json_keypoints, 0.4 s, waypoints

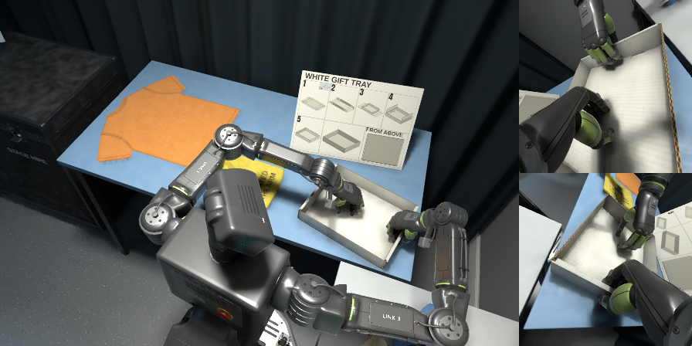R 418 -381 823, -3 -11 -99, 22 97 -12, 5, tips 15 37 123, 22 56 125, 4 58 125, -12 60 120, -27 59 109. L 443 -198 817, 1 0 -100, -46 89 -1, 30, tips 12 -24 123, 21 -69 125, 4 -69 125, -12 -72 121, -28 -74 110. Base. Camera -324 -269 1892, 56 29 -78, 48 -88 1
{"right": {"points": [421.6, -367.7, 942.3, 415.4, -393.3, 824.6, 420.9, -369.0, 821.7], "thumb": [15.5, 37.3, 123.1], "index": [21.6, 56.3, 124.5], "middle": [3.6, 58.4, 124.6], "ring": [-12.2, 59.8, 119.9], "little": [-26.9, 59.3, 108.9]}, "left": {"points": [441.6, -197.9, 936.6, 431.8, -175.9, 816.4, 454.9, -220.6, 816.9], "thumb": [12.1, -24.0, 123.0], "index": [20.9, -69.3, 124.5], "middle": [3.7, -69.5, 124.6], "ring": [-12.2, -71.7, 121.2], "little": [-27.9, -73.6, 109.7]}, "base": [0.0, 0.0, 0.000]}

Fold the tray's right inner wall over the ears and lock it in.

{"right": {"points": [422.3, -369.1, 942.7, 414.8, -400.6, 825.5, 423.6, -362.4, 821.2], "thumb": [15.3, 29.1, 123.5], "index": [21.8, 65.0, 124.8], "middle": [3.6, 65.4, 124.8], "ring": [-12.2, 66.6, 120.5], "little": [-27.5, 66.9, 108.8]}, "left": {"points": [443.2, -197.9, 923.4, 435.6, -181.2, 803.5, 452.0, -213.2, 803.4], "thumb": [15.5, -27.8, 123.0], "index": [20.5, -68.2, 124.6], "ring": [-12.2, -71.5, 121.2], "little": [-28.0, -73.5, 109.7]}}
